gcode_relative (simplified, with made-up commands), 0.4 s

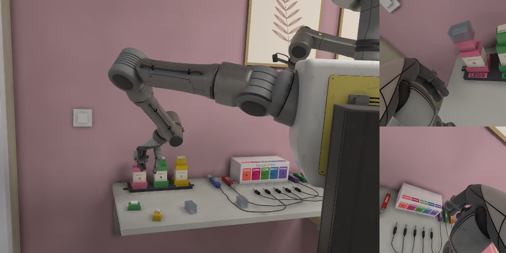R 611 93 456, 0 0 -100, 100 0 0, 104, tips 9 -10 133, 25 112 135, 7 113 135, -11 113 131. L 526 626 152, 1 0 -100, -40 -92 0, 44, tips 14 -20 134, 25 -80 135, 7 -81 135, -11 -44 71. Camera -765 304 563, 98 12 -17, 13 -99 5

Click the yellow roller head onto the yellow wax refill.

T1 G91 G1 X-0.1 Y-0.1 Z0.0
T2 G91 G1 X-68.5 Y-37.5 Z-40.1 A-0.2 B0.1 C16.6 S44.3
